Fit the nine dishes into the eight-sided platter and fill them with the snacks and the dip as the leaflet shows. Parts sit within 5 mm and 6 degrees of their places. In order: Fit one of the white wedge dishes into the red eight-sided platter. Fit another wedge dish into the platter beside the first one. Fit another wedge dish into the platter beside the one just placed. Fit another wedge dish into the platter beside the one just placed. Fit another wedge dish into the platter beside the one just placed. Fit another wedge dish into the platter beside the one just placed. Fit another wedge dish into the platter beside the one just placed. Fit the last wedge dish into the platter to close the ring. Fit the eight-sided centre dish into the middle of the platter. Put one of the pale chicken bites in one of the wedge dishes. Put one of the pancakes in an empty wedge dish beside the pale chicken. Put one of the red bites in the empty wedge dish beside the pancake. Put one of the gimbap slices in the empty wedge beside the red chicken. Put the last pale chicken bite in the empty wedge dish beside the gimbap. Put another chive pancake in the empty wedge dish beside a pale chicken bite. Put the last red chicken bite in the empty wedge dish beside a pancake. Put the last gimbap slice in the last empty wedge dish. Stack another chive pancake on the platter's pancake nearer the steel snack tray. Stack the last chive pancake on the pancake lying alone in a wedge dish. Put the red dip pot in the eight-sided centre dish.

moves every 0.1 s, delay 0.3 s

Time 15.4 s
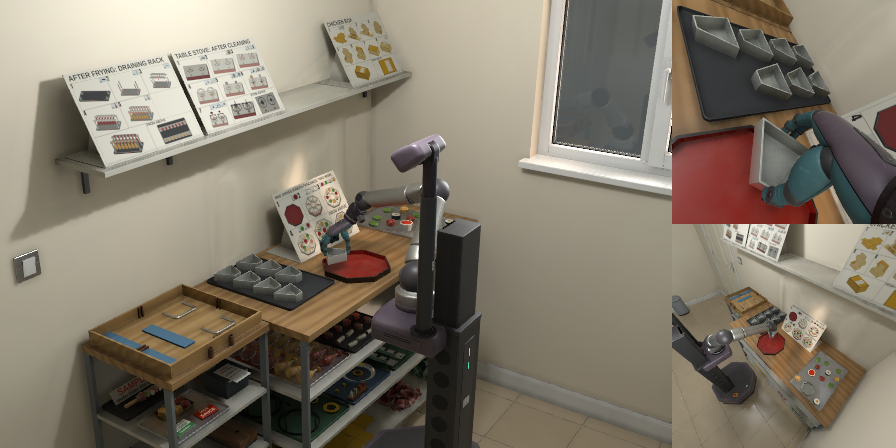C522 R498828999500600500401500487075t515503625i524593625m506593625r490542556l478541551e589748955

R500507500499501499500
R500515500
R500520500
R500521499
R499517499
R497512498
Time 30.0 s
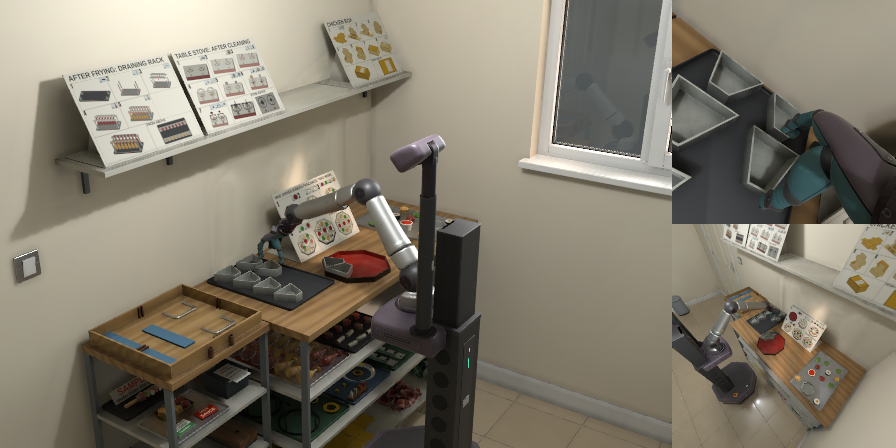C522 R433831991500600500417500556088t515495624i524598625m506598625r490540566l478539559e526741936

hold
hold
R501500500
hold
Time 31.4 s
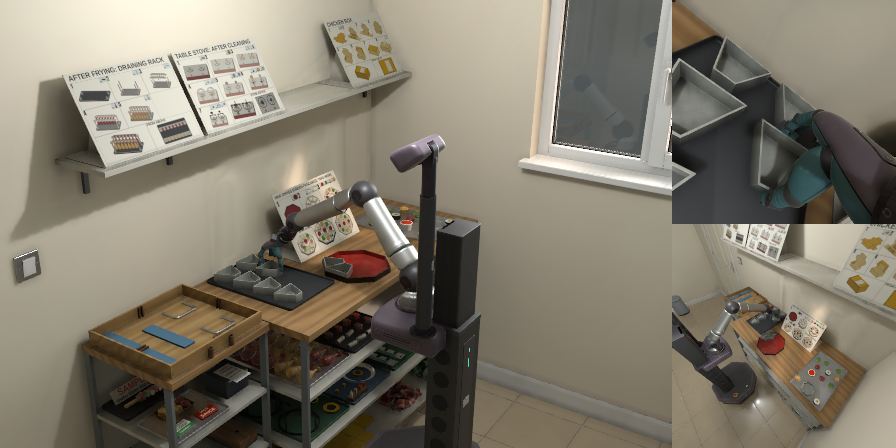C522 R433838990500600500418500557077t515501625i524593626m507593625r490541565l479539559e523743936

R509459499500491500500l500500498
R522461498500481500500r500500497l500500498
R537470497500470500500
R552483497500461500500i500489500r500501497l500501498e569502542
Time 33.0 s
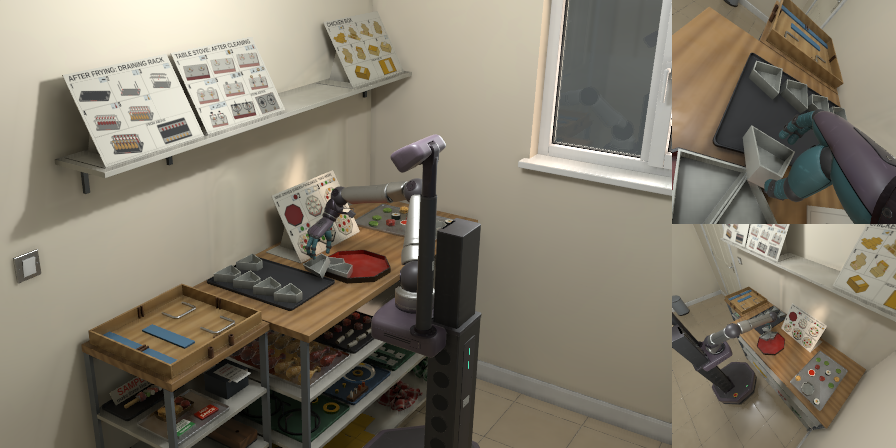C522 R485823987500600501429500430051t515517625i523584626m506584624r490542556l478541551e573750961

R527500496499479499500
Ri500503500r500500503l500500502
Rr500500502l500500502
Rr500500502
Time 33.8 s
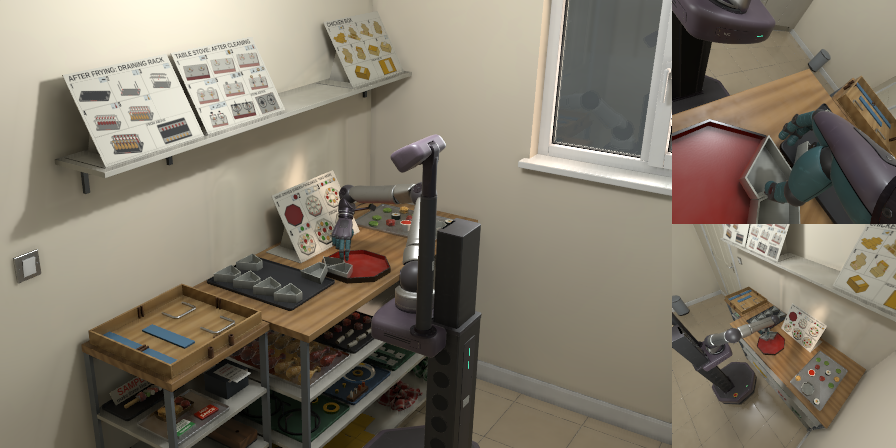C522 R507823985500600500480500402059t514510624i524584625m506584625r490540565l479539558e579754962

R466503488508516497500t500492500
R455504485511521496500
R448504482512524495500
R447504482513525494500
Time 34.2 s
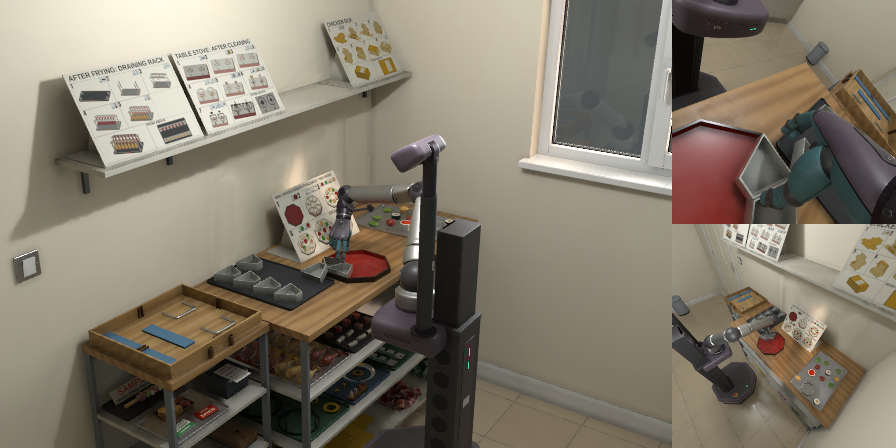C522 R504823984501600503474503403086t515497624i524597625m506598625r490540566l478539559e578753962

R451505483512523494500
R458506486510520495500
R468509489507515496500
R478509492505511498500
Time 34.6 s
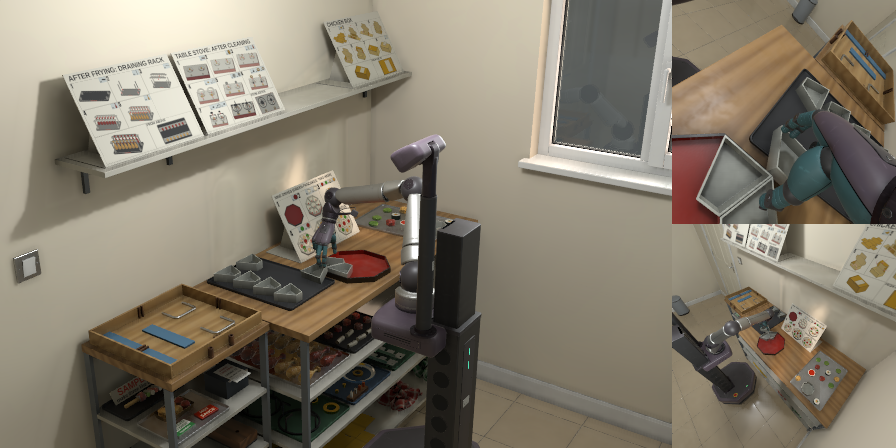C522 R488825979510598515451518415088t515495624i524598625m506599625r490540566l478539559e569747958

R488507496
hold
R499501499
hold
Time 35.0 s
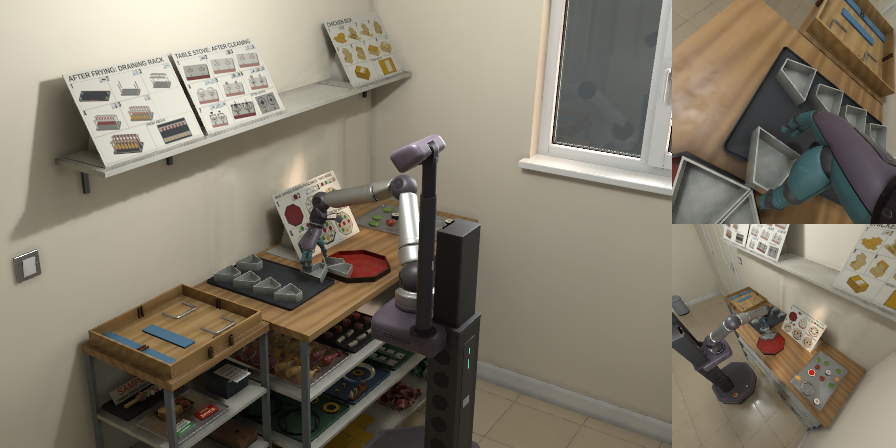C522 R478828976518596520439527426088t515495624i524598625m506599625r490540566l478539559e560744955

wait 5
R501499499
hold
hold
R501505501
R502511504500499501500
R503516505501499502500
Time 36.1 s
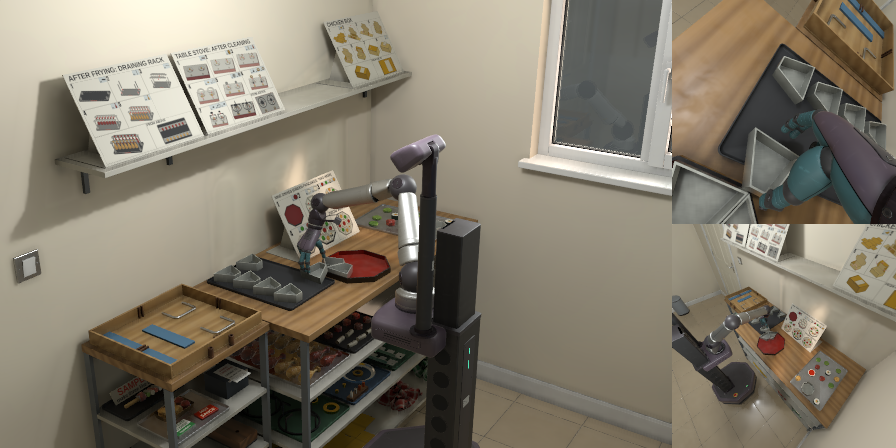C522 R477829976518596521438527427088t515495624i524598625m506599625r490540566l478539559e559744955

R504517506
R504515504
R504513503
hold
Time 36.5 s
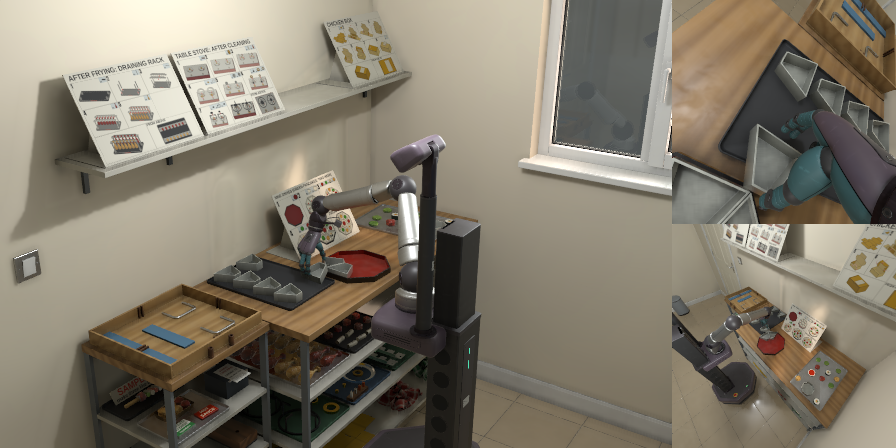C522 R477832977517596521438527426088t515495624i524598625m506599625r490540566l478539559e559745956

R502504500
hold
hold
hold
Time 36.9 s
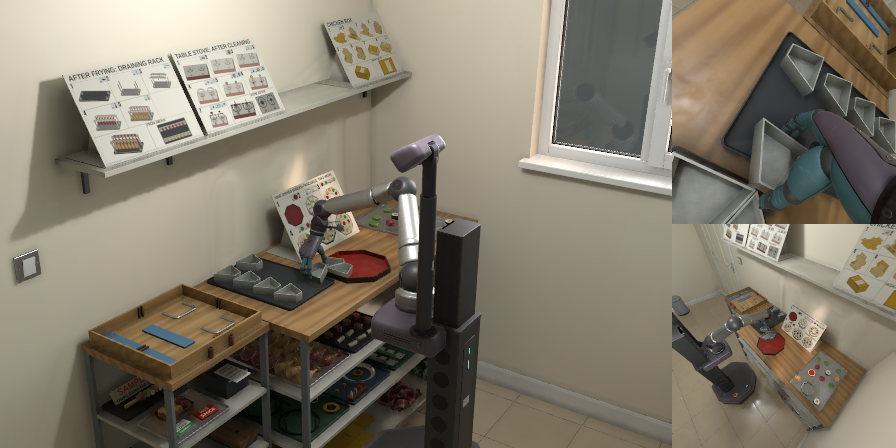C522 R478836978516596522438527426088t515495624i524598625m506599625r490540566l478539559e560747957

Rt500506500i500493500m500494500
Rt500512500i500487500m500488500
Ri500487500m500488500
Rt499500500i500499500m500501500
Rt500510501i499497501m500499500r500500499l501500499
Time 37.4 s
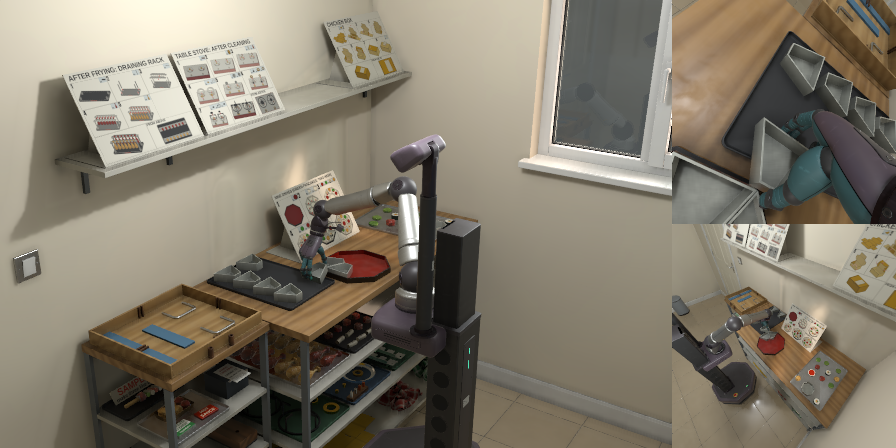C522 R478836978516596522438527426082t515498625i524595625m506596625r490540566l478539559e560747957

Rt501519501i499494501m500495499r500500497l501500497
R500497500t502523500i499489501m500491499
R500490500m500490499r500500497
R501480500t501522499i499486500m500488499r500500497l500500498
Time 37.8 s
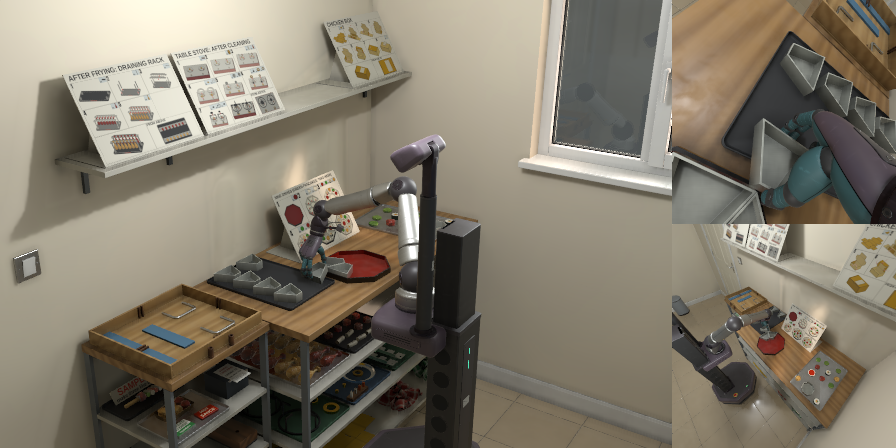C522 R478836978516596522438527426077t515501624i524592625m506593625r490540565l479539559e560747957

R507469500499497501500l500500498
R515464501498493501500r500500497l500501498
R530469503496485503500i499488500r500500497l500501498
R545479506493477504500e534505505
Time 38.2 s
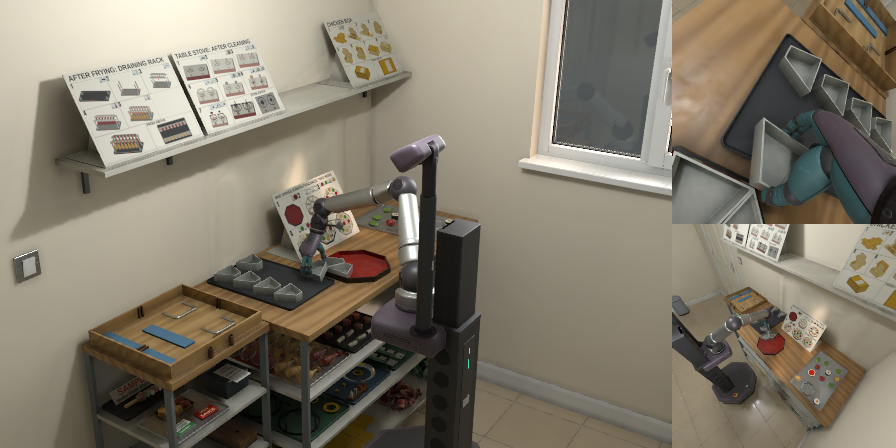C522 R478833979516596522438527426075t515502625i524592625m506592625r490540561l479540556e560746957

R560489508490469504500m500490499r500501498l500501498e540513511
R569495510488464504500
R570498510488462503500
R567500510488464501500r499501499l500501499
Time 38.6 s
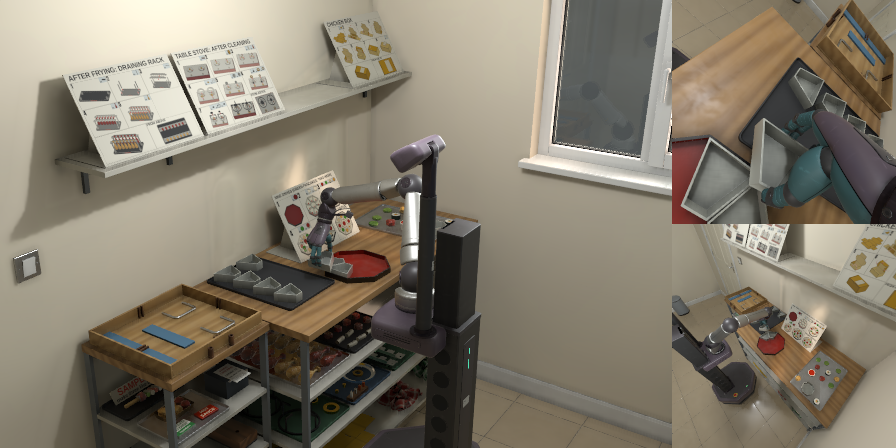C522 R488824980509598519451521415075t515501624i524591625m506592625r490540558l479541553e567744955

R558502508489468500500
R549505507490473499500
R536510504493479499500r500501499l500500499
R524513503495486499500
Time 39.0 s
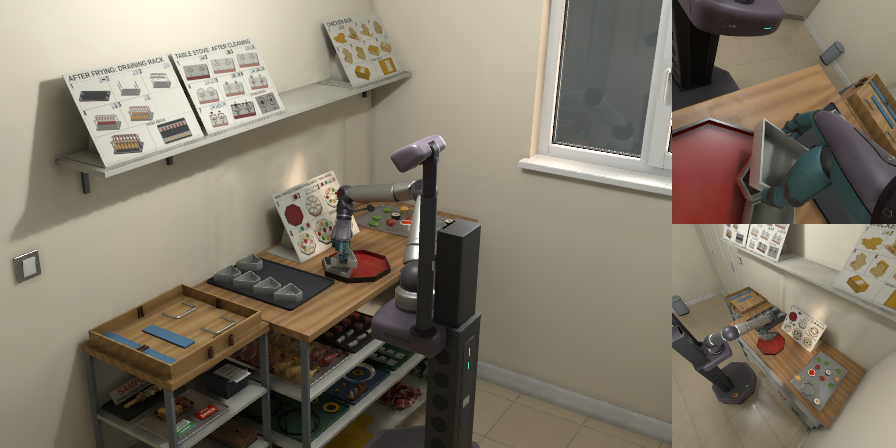C522 R509823983500600508488508401075t515502624i524591625m506592625r490541557l478542552e579749959

R513511501497492499500
hold
hold
hold
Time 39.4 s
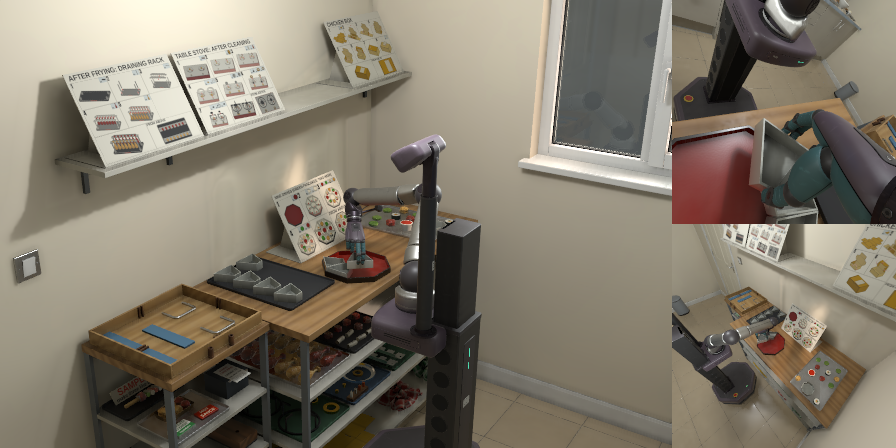C522 R520827984499600500511500401075t515502624i524591625m506592625r490542556l478542551e583753961

hold
R501504498501500499500
R501509497
R501516497
R500521498
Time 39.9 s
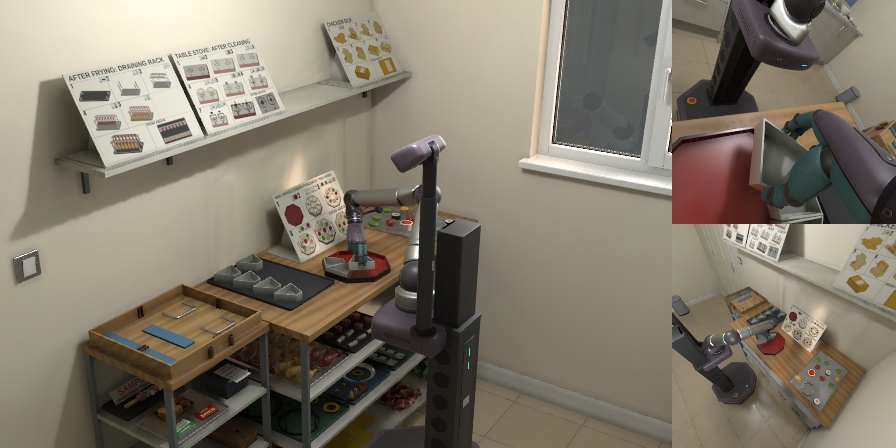C522 R521828984500600499513499401075t515502624i524591625m506592625r490542556l478542551e583755962

R500521498
R499518497
R499512495
R498507493
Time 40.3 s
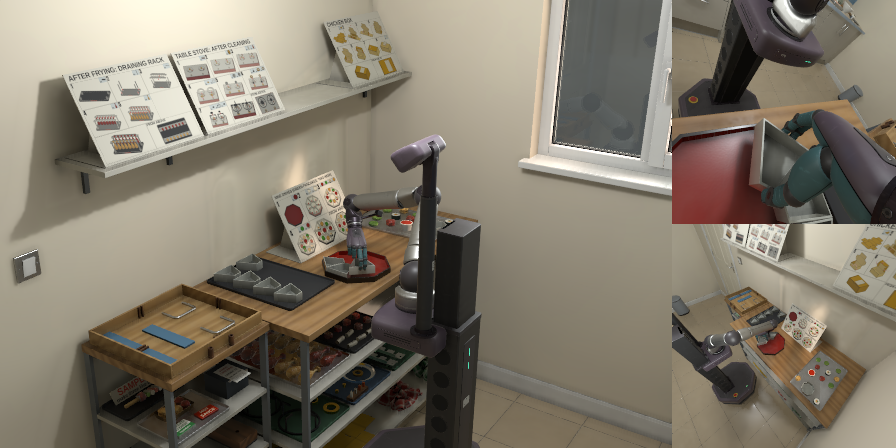C522 R521833984501600500513500401075t515502624i524591625m506592625r490542556l478542551e583756963

R498503493
R498502494
R499502496
R500502497
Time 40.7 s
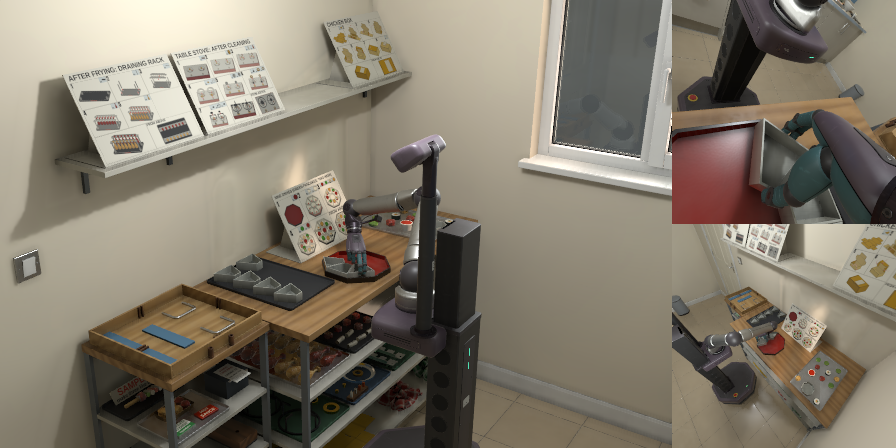C522 R521837983501600500513500401075t515502624i524591625m506592625r490542556l478542551e583758964

hold
hold
hold
R500501499t501518501i500491501m500493500r500501500
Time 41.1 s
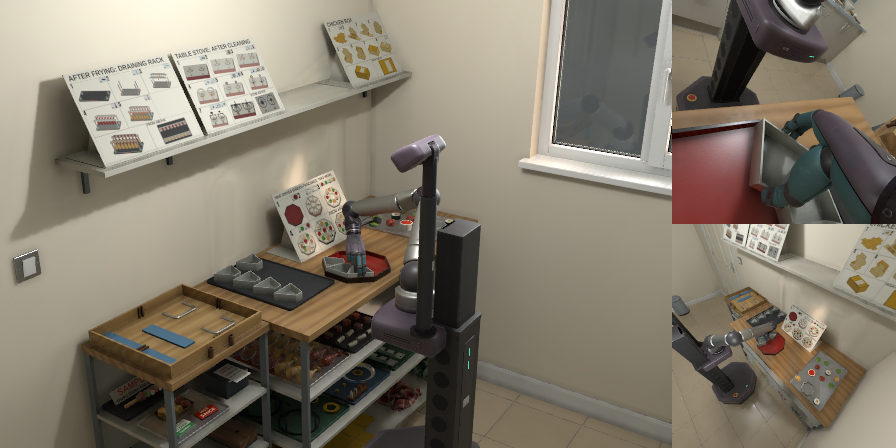C522 R520838982501600500513500401075t515501624i524591625m506592625r490542556l478542551e582758964

Rt500506500i500497500m500498500
Rt500499500i500501500m500501500r500499500
R501498499t500497500i500503500m500503500r500499500
R501488499501502500500t500495500i500505500m500505500
R498477499501505500500t500495500i500507500m500507500r500499504l501498504
R487469500501514500500t500497500i500504500m500504500l500499503
R472468501500523500500r500499507l501498506
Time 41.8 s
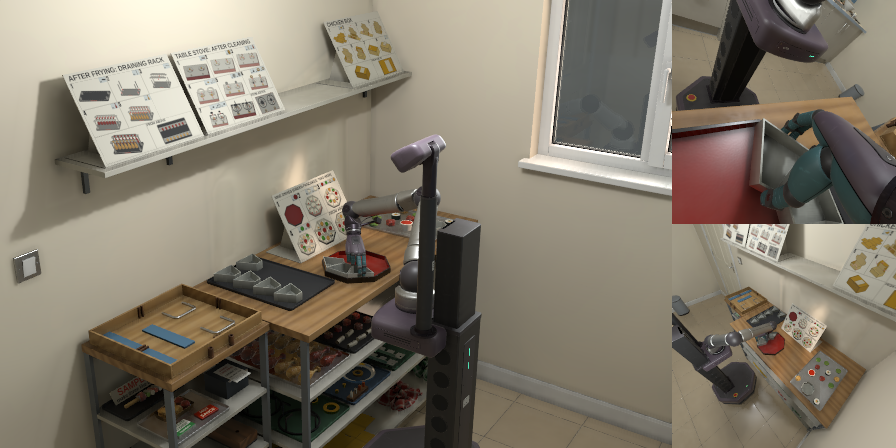C522 R520838981501600500513500401080t515498624i524594625m506594625r490542556l478542551e582758964

R450475502500534501500t500501500r500499505
R433485502500541501500r500500504l500500503e479499503
R422493503500546501500r500500502l500500502
R417498503500548501500r500500502l500500502
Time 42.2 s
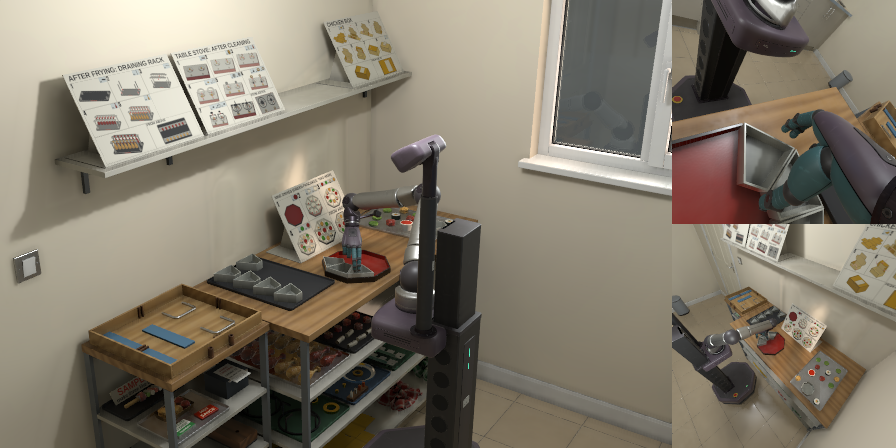C522 R515829982501600501496501400089t515494624i524599625m506599625r490541562l478540555e582754962

R415499504500549501500
R415499504500549501500
R415499506500549501500
R416499509501549501500
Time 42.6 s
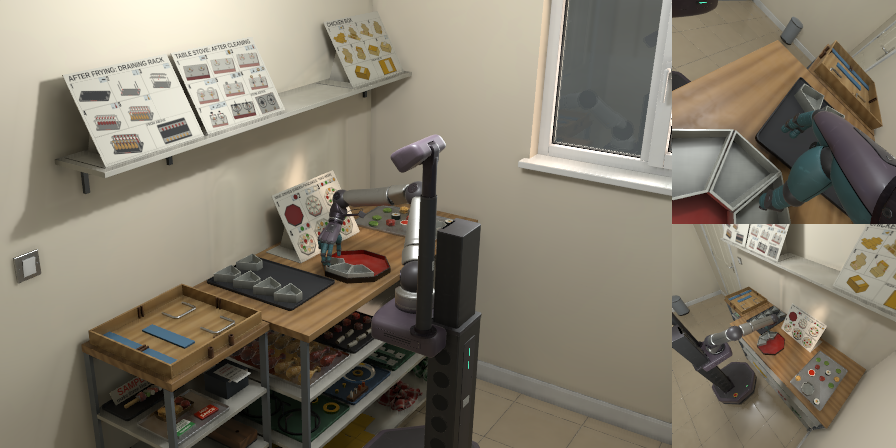C522 R491827983501600500449501414088t515495624i524599625m506599625r490540565l478540558e574753963

R416499514501549502500
R417498518501549502500
R419499524501549502500
R421499528502549501500
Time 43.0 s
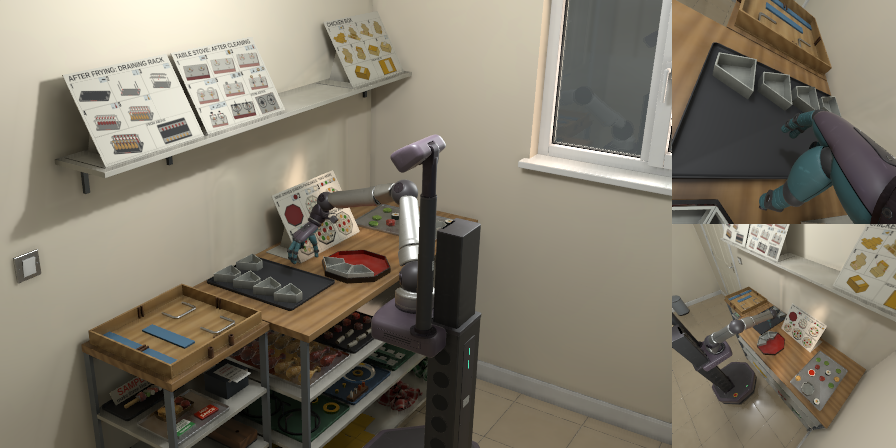C522 R463827986502600499412501453088t515495624i524599625m506599625r490540566l478540559e561751961

R425499530502547501500
R430498529502544501500
R439499526502538501500
R448501522502532501500
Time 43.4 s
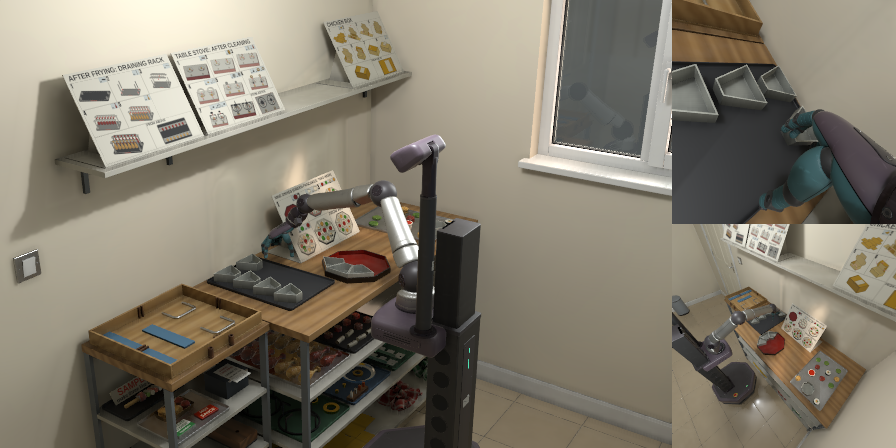C522 R437827994501600499400501506088t515495624i524599625m506599625r490540566l478540559e541750955

R461506516502524501500
R473510511502516501500
R485509506502509500500
hold
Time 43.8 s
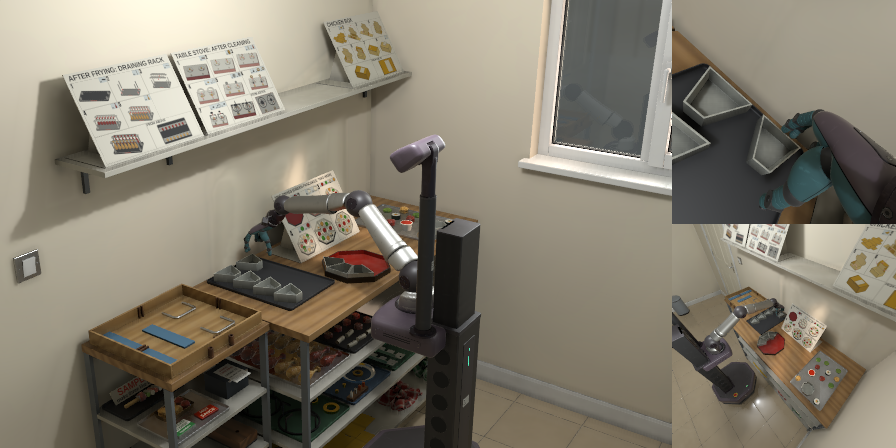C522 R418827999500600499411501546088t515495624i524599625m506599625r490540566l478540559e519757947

hold
hold
hold
R501500500
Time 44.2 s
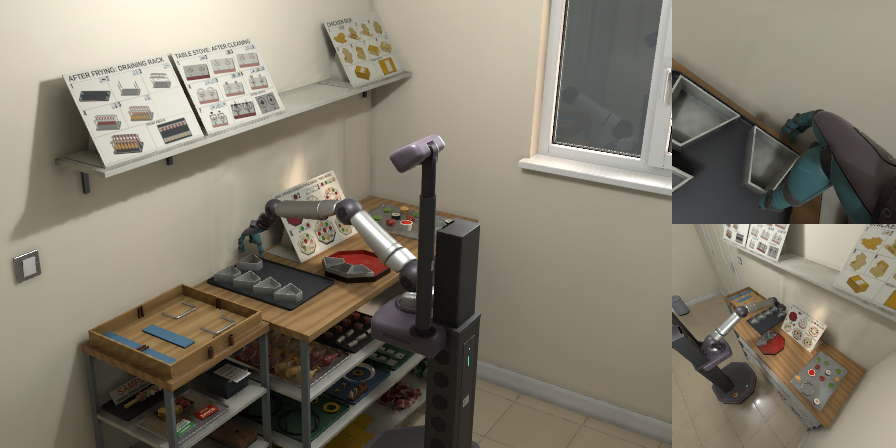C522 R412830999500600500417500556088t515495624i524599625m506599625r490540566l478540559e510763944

R501501500
R501509500
R501518500499500501500
R502523500
R502522500
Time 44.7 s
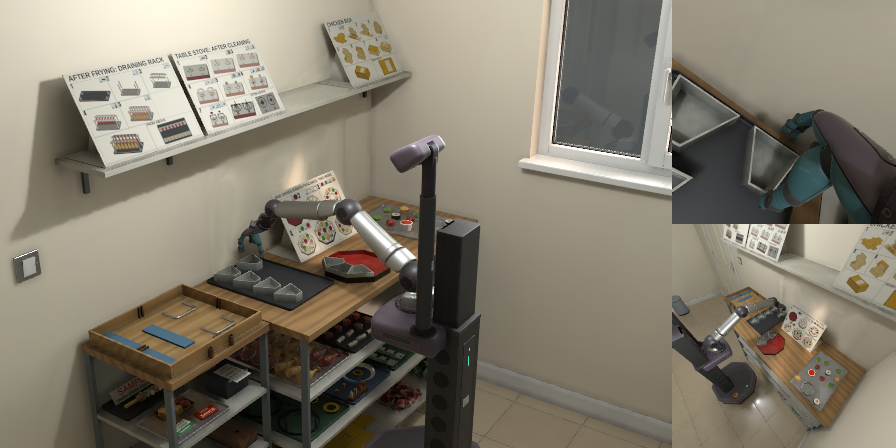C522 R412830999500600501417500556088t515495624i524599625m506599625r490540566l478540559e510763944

R502514500
hold
hold
hold
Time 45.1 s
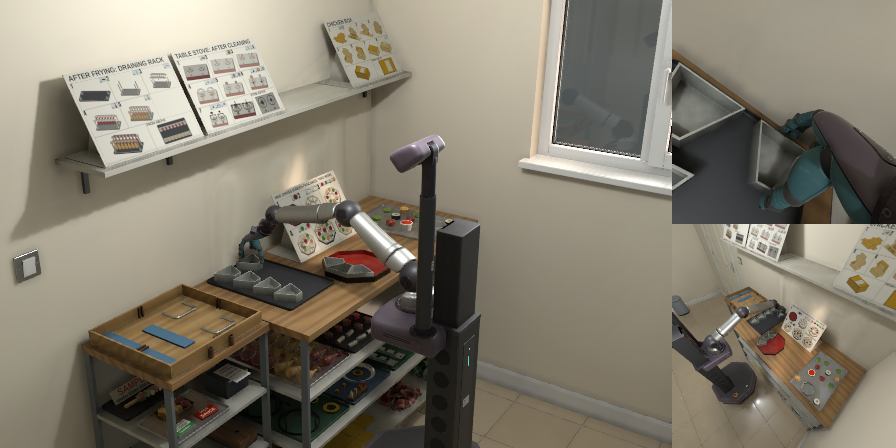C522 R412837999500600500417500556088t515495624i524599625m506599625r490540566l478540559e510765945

hold
Rt500513500i500488500m500488500
hold
Rt500512500i500488500m500488500
Rt500505501i500501500m500501500
Rt501514501i499498501m500497500r500500498l501500498
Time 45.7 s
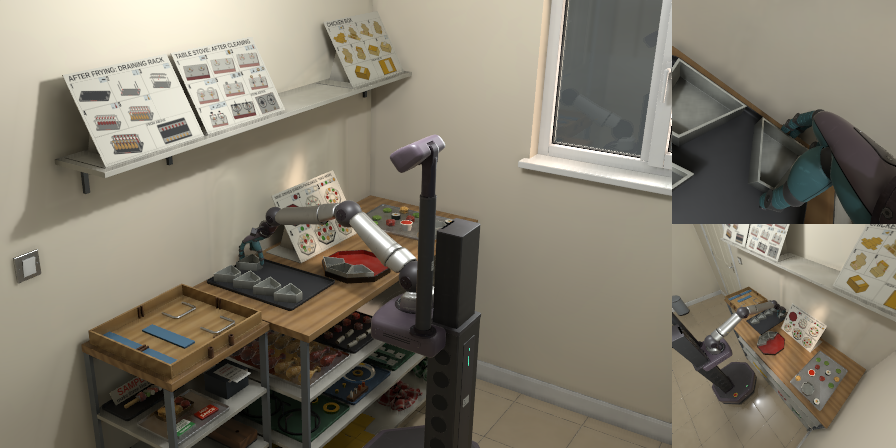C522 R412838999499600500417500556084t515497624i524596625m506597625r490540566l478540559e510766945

Rt501523500i499493501m500493499r500500497
R501494499t501523500i499490501m500490499l501500497
R501484499t501523499i499487500m500487499r500500497
R503471498500503500500r500500497l500500498
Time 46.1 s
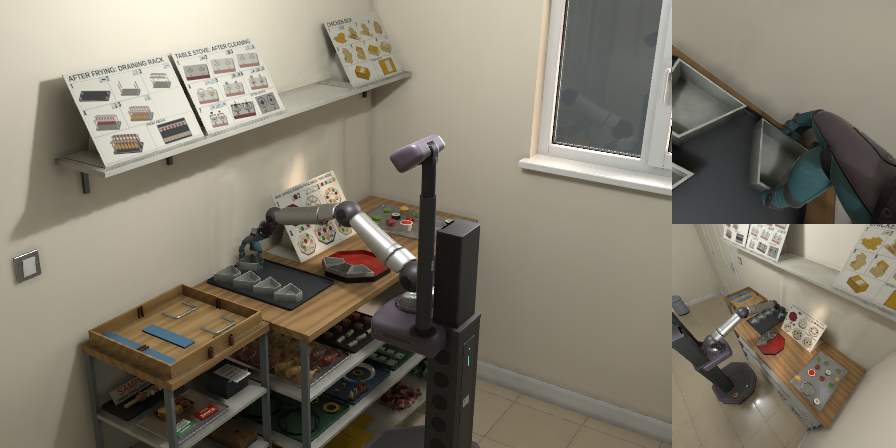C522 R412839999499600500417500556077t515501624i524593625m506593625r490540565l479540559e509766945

R508459497500509500500l500500498
R518459492500518500500r500500497l500500498
R532469485500528499500
R545481479500537499500t500523499r500501497l500501498
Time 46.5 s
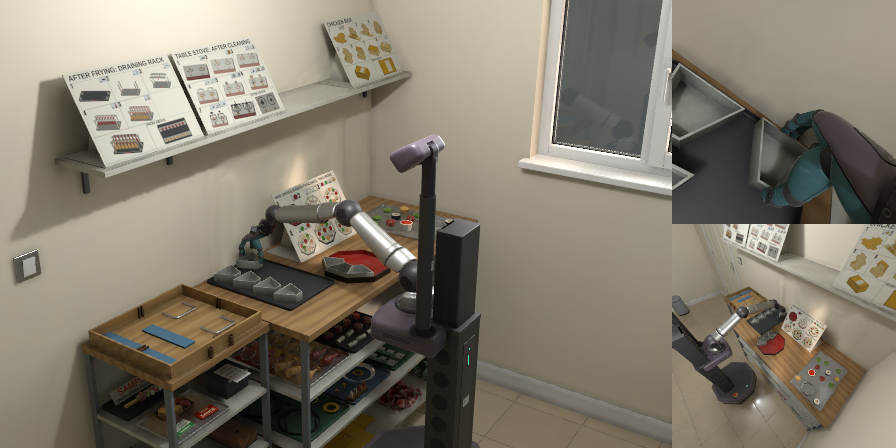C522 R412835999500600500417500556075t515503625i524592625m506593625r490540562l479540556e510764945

R554490476501542500500e505455443
R559495475501546500500
R561497476501547500500r499501499l500501498
R561498477500547500500
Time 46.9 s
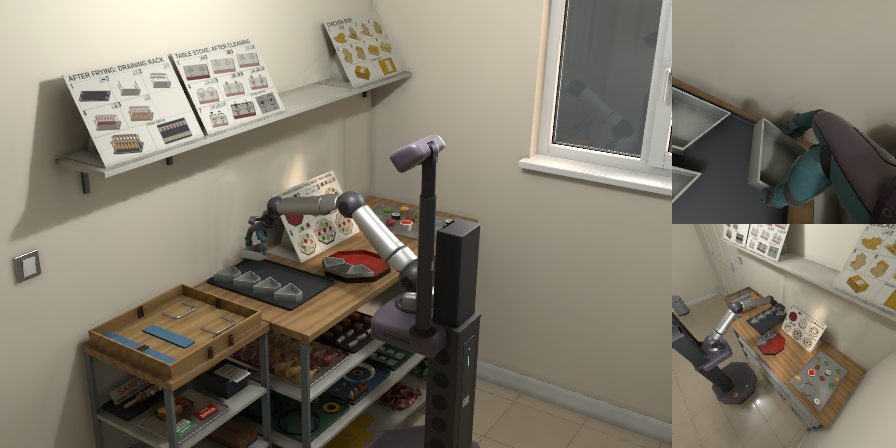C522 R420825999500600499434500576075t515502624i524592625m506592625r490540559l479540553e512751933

R562499479500547499500
R563499481500547499500t501523499r500501499
R564499484500548499500
R565499488500548499500
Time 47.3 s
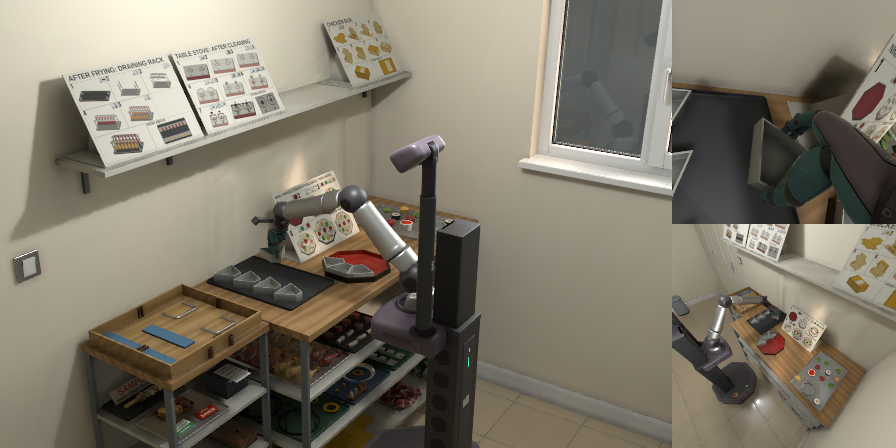C522 R438823992499600500480500598075t515502624i524592625m506592625r490541557l478541551e513740915

R565499492500548499500
R566499496500547498500
R566500500500547498500
R565500503499547499500
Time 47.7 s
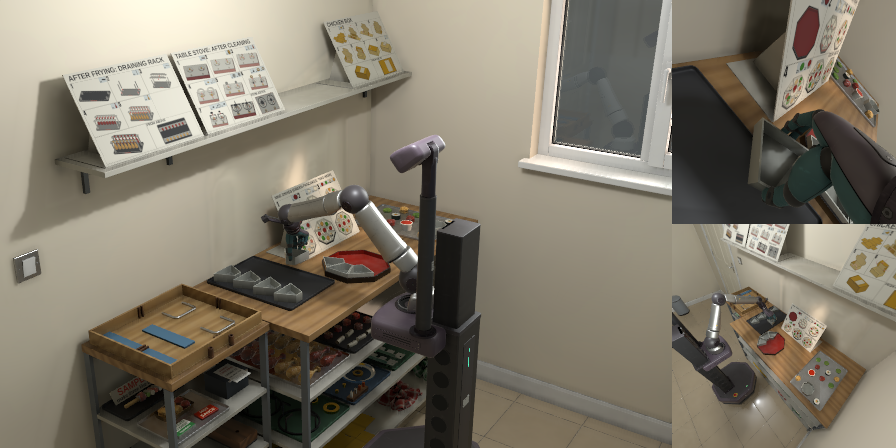C522 R458823987499600500532500595075t515502624i524592625m506592625r490542556l478541551e514737905

R565500505499547499500
R566500506499547499500
R566500506499547499500
R566500506499547499500
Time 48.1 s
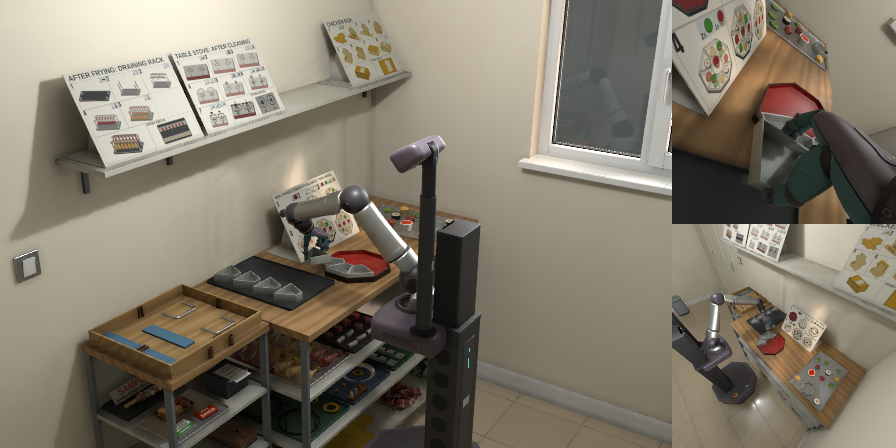C522 R479823986499600501575500566075t515502624i524592625m506592625r490542556l478541551e514737904

R565499506500547500500
R565499507500547500500
R564499506500547500500e507504530
R561501506499544500500
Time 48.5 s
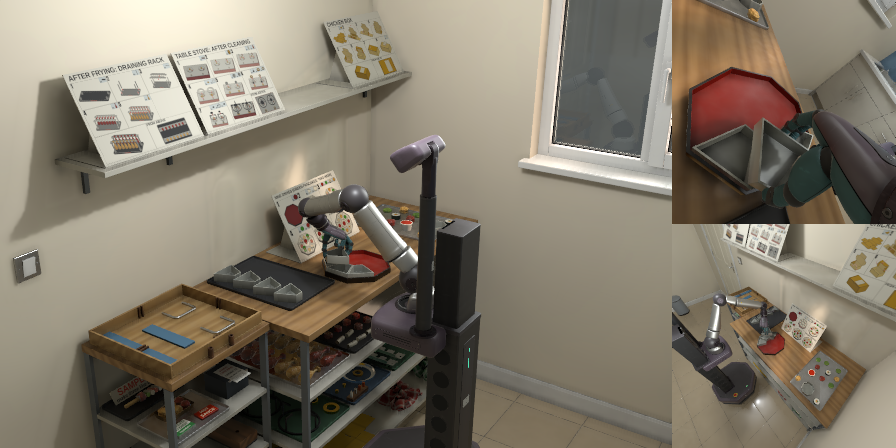C522 R500823988500600500598500519075t515502624i524592625m506592625r490542556l478541551e514738909

R555503505499539500500
R546506504499531500500
R533510503500522500500
R521511502500514499500
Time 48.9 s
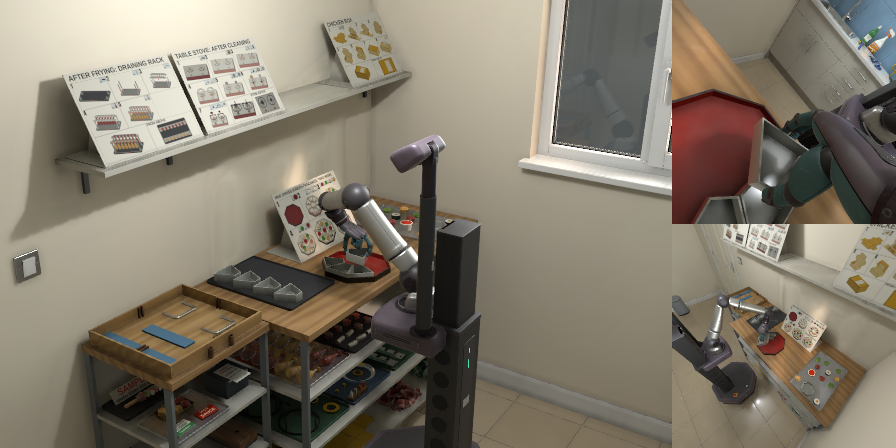C522 R520823990500600501594500467075t515502624i524592625m506592625r490542556l478541551e516739918

R511508501
hold
hold
hold
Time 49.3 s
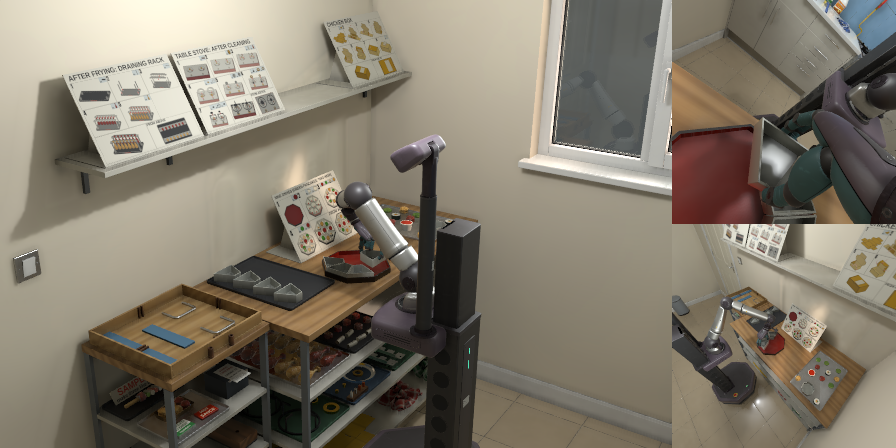C522 R532826992500600500581500441075t515502624i524592625m506592625r490542556l478541551e517741925

hold
R501504500500500501500
R501509501
R501516501
R500520501
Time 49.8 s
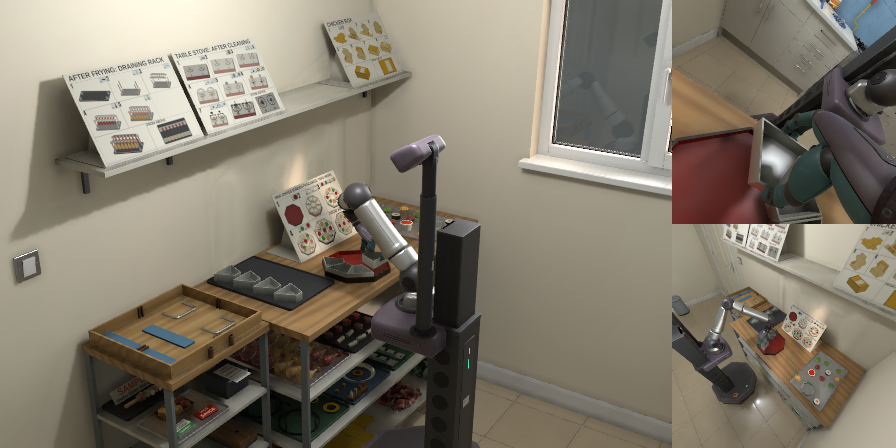C522 R534827992501600500579499439075t515502624i524592625m506592625r490542556l478541551e517742926

R501521499
R501518498
R503512495
R503507494
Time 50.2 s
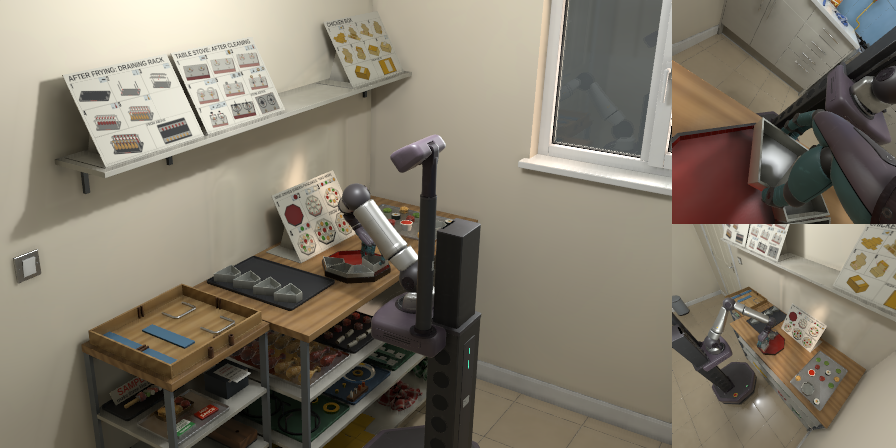C522 R533833992500600500579500439075t515502624i524592625m506592625r490542556l478541551e516743927

R504504493
R503502495
R502502497
R501502498
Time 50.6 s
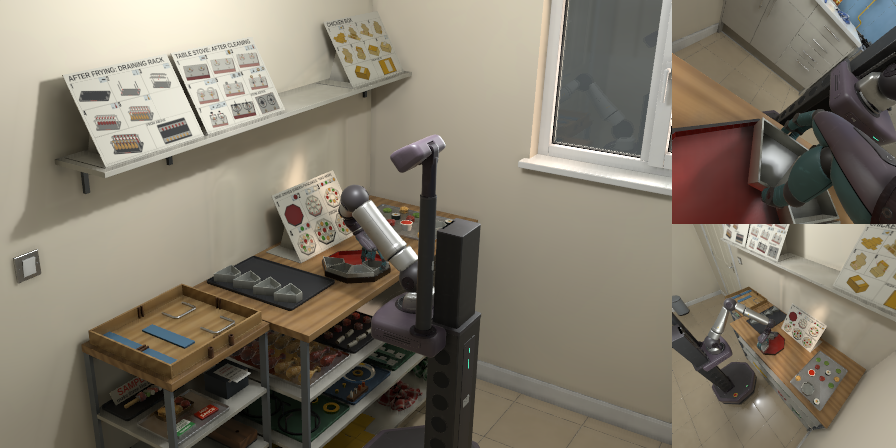C522 R534837991500600500579500439075t515502624i524592625m506592625r490542556l478541551e515745928

hold
R501501499
hold
hold
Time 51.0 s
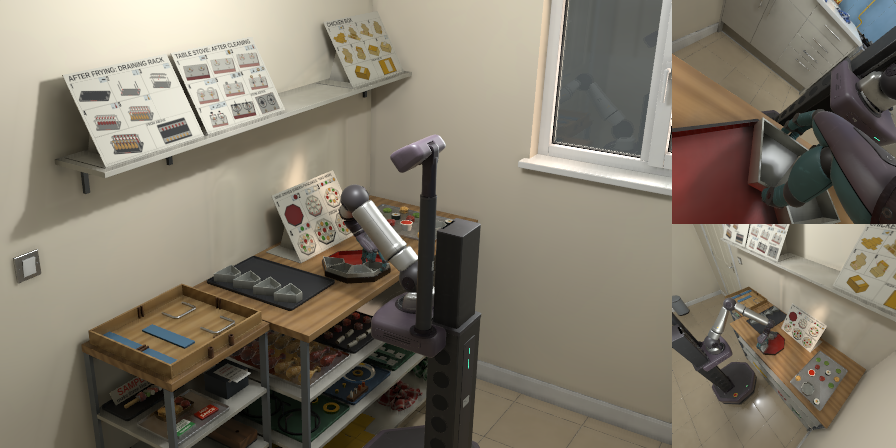C522 R534838990500600500579500439075t515502624i524592625m506592625r490542556l478541551e515744927

hold
R501500499t502518500i500491501m499491499
Rt500506500i500497500m500497500
Rt500499500i500501500m500501500
R501498500500499501500t500497500i500503500m500503500
R501489500500497501500t500496500i500505500m500505500
R500479499500494501500t500495500i500506500m500506500r500500503l500500503
R495471495501485500500i500504500m500504500r500499504l500499503
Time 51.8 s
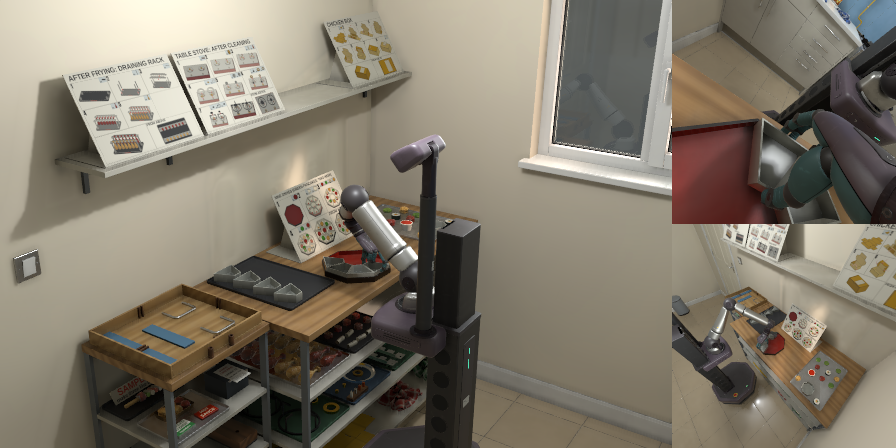C522 R534838990500600500579500439078t515500624i524593625m506593625r490542556l478541551e514744927

R487470490501475500500t500499500i500501500r500498507l501498506
R476477483501465500500l500499503
R468485477500459500500r500500504l501498503
R462493473500455500500r500500502l501499503
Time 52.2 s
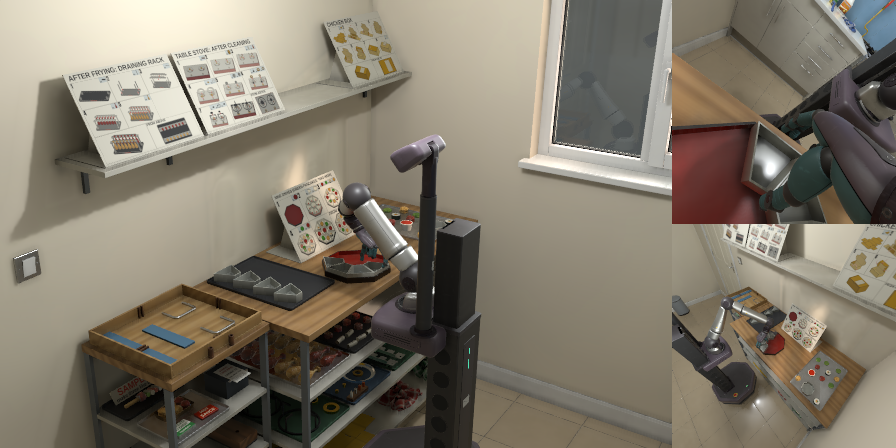C522 R534832989499600500585501447089t515495624i524599625m506599625r490541559l478541553e516741924

R460497471500453500500r500500502
R459499470500453500500r500500502l500500502
R459499471500453500500
R459499471500453500500
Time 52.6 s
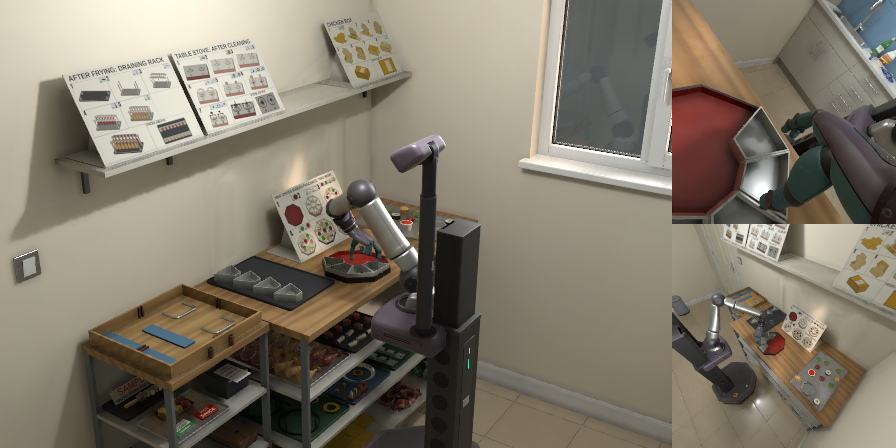C522 R523827982499600500599501490088t515496624i524598625m506599625r490540564l479539558e520734910

R459499471501453500500
R459499471501453500500
R459499471501453500500
R459499471500453500500
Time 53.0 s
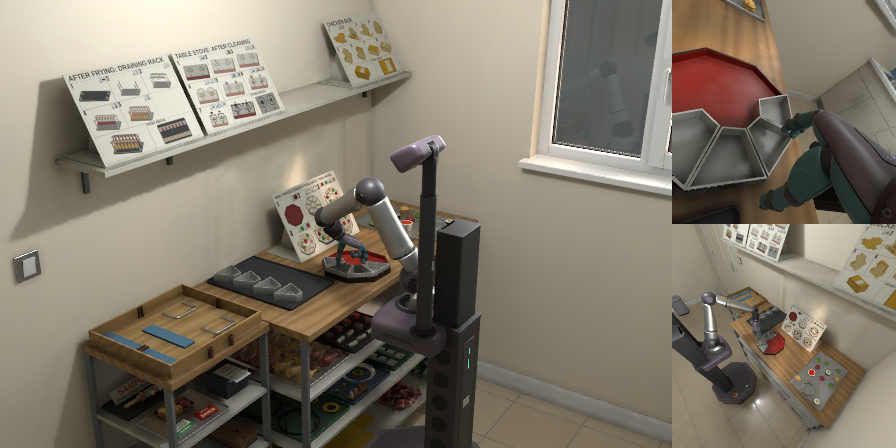C522 R510827973499600499591501542088t515496624i524598625m506599625r490541566l479539559e527728898

R459499471500453500500
R459499471500453501500
R460500470500453501500
R460500471500453501500
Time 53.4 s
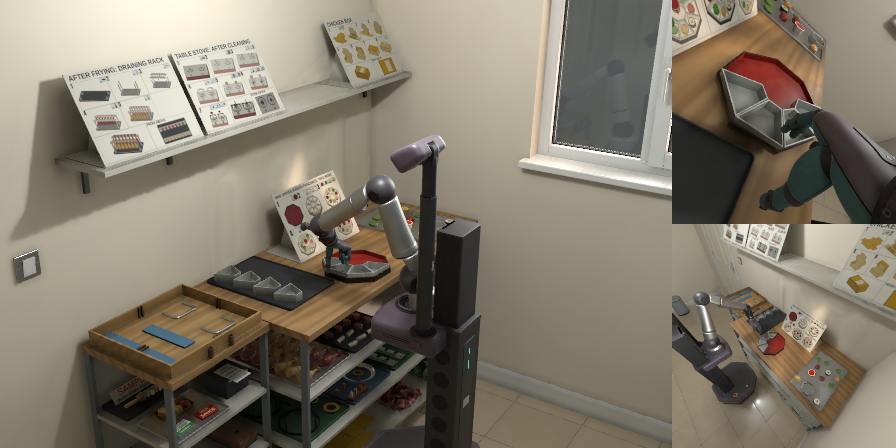C522 R496827963500600500557500582088t515496624i524598625m506599625r490541566l479539559e535723892

R460499471500453501500
R459499471500453500500
R460499471500453501500
R460499471501453501500
